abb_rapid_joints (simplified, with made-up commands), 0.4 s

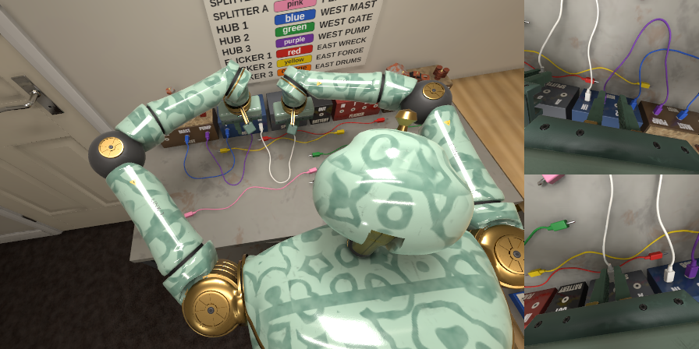R joints 124 5 -99 74 -114 99 -142, 623 17 54, 17 0 -98, 1 100 0, 11. L joints 140 33 -112 96 -102 93 -150, 607 165 104, 17 0 -98, 0 100 0, 23. Torso joints 129. Base. Camera 85 122 692, 51 2 -86, -13 -99 -9
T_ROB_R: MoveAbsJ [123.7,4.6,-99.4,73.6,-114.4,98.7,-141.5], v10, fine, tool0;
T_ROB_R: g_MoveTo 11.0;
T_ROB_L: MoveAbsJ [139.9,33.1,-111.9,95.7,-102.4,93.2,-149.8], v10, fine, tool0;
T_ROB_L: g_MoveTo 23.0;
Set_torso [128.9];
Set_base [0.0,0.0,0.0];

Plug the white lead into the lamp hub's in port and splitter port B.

T_ROB_R: MoveAbsJ [123.6,3.8,-99.6,71.3,-114.0,98.6,-143.5], v30, fine, tool0;
T_ROB_R: g_MoveTo 0.1;
